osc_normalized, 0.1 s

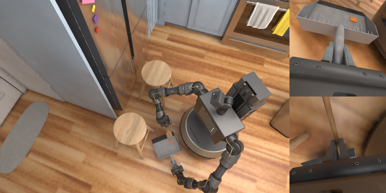R 358 -222 138, -8 -3 -100, -99 14 8, 10. L 450 126 85, -6 -90 -43, -100 6 1, 22. Camera 710 279 2205, -13 -39 -91, -91 41 -5

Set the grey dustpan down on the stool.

[0.002, 0.006, 0.007, 0.000, 0.000, 0.000, 1.00, 0.003, 0.015, 0.006, 0.000, 0.000, 0.000, 0.99]
